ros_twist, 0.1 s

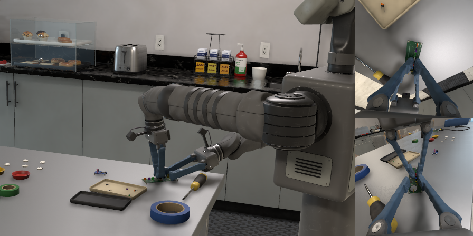R 595 -123 25, 47 82 -32, 87 -50 0, 24. L 623 -93 26, -7 -12 -99, 86 -51 0, 3. Camera -397 1285 615, 56 -80 -22, -81 -58 5

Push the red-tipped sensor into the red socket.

right_twist: {linear: {x: 0.000, y: 0.000, z: 0.000}, angular: {x: 0.00, y: 0.00, z: 0.00}}
right_gripper: {position: 0.024}
left_twist: {linear: {x: -0.001, y: 0.000, z: -0.016}, angular: {x: 0.00, y: 0.00, z: 0.00}}
left_gripper: {position: 0.003}
